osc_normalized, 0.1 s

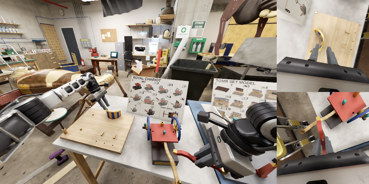R 317 -143 158, 5 34 -94, 98 -22 -3, 15. L 566 324 108, -1 -41 -91, -100 3 0, 26. Base. Camera 129 18 490, 86 17 -49, 20 -98 0

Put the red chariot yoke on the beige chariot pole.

[-0.060, 0.069, 0.026, 0.007, 0.001, 0.097, 0.99, 0.000, 0.000, 0.000, 0.000, 0.000, 0.000, 0.52, 0.000, 0.000, 0.000]
